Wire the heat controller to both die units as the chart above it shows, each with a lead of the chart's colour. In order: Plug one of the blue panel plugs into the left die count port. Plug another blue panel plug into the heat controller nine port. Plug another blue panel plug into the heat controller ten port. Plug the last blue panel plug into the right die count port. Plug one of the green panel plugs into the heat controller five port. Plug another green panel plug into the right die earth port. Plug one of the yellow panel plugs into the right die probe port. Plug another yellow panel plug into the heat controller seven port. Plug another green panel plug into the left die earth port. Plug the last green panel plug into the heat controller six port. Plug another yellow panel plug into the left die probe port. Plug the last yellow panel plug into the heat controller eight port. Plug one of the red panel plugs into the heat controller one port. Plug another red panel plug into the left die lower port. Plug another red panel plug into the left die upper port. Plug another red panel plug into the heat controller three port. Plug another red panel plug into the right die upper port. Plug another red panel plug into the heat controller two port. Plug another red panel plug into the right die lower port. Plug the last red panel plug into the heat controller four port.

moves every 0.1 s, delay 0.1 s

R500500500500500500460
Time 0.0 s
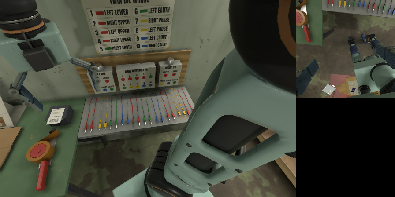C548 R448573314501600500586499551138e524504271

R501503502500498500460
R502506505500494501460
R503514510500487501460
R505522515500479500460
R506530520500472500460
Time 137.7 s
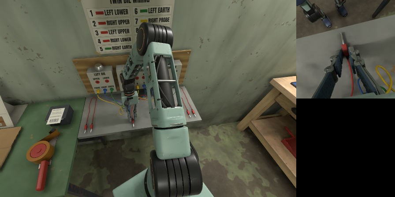C548 R477685371506595470402500479013e505548350

hold
hold
R500499500
R500493500
R500485500500502500500
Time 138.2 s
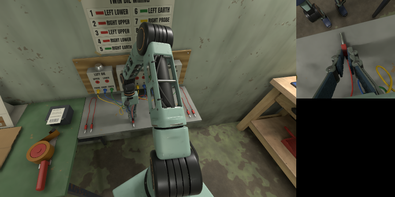C548 R477685371506595471402500479012e505548350

R500472500500509500500
R501460500500517500500
R500453500499525500500
R497452499498530500500
R495452498499534500500
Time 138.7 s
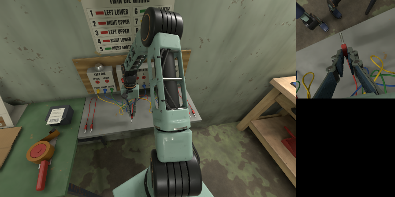C548 R477669371499596471400500503012e510536343

R493455497499535500500
R491458498499537501500
R489462499498538501500
R488467500498538500500
R486470502499538500500
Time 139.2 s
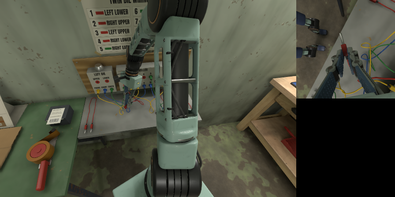C548 R472645370480596478425500566012e514520325

R484474503500539500500
R483478504499540500500
R482485507499540500500
R481491509500540501500
R480496509500540501500
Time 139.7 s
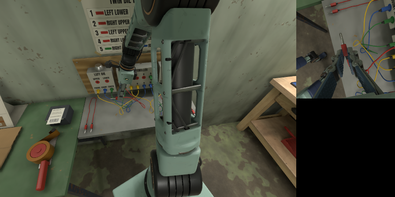C548 R463632372471596497490500599012e511512310

R480499510500541500500
R479500512499541500500
R477500514499541500500
R476500516500541500500
R476502517500541500500
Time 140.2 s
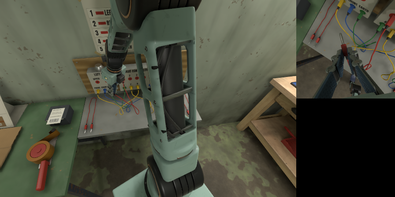C548 R452631378477596518561500579012e502511305

R476505520500539501500
R477509524500537501500e455518506
R482513526500527500500
R487514527500517500500
R494511521500508500500
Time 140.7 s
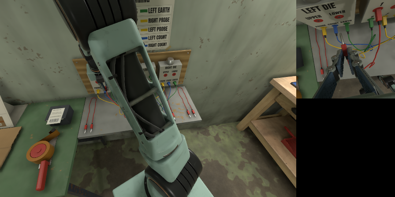C548 R440634390493596529597500524012e482518307

R497507514
R499503506501500501500
hold
hold
hold
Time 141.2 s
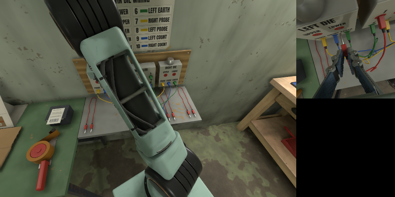C548 R438638397495595529599500517012e477523312

hold
R500501503
R499502507
R498502508
R499501508
R499500510
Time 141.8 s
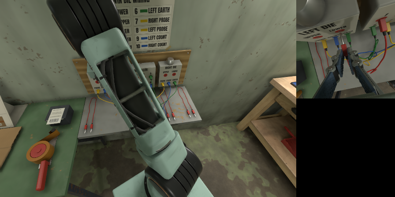C548 R438638399495596529599500517012e476524313

R499500511
R498500511
R498500511
R498500513
R498500513
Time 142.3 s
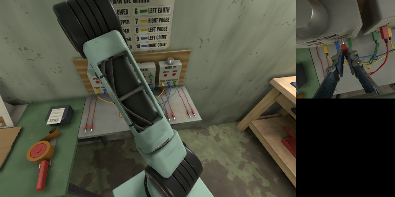C548 R437638405495596529599500517012e475527317

R498500516
R497501518
R498500516
R499500508
R500500504
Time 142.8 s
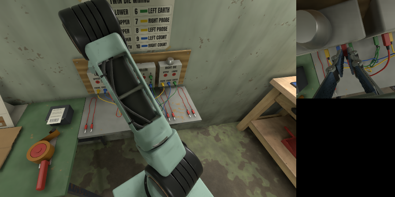C548 R436638408496596528599500517012e474530321

R501500500
R501500499
hold
hold
R501500499500500500511
